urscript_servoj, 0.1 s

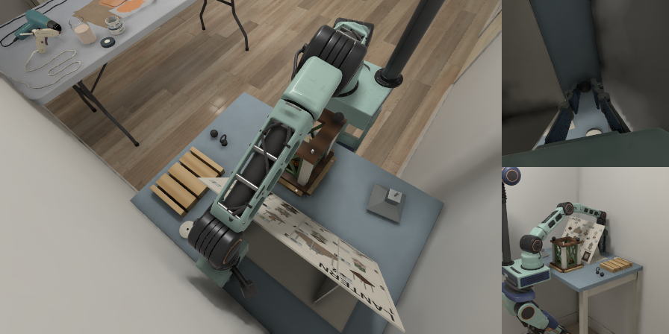R joints -15 57 -15 55 14 63 88, 708 97 35, 10 1 -99, 99 6 10, 26. Torso joints 284. Base. Camera 692 203 698, -33 -33 -88, -63 78 -6
servoj([-0.2663, 0.9928, -0.2623, 0.9663, 0.2366, 1.1052, 1.5424])
rq_move(206)
set_torso([0.284])
set_base([0.000, 0.000, 0.0000])

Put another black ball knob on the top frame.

servoj([-0.2641, 0.9469, -0.2630, 0.9444, 0.2266, 1.1714, 1.5249])
rq_move(225)
set_base([0.000, 0.000, 0.0001])
